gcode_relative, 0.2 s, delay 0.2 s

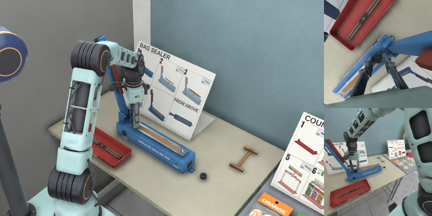R 504 172 96, 0 0 -100, 56 83 0, 34. Base. Camera -425 -657 1143, 63 47 -62, 61 -80 1

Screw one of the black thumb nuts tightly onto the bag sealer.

G91 G1 X0.3 Y-0.5 Z-0.3 A0.0 B0.0 C23.6 S33.7
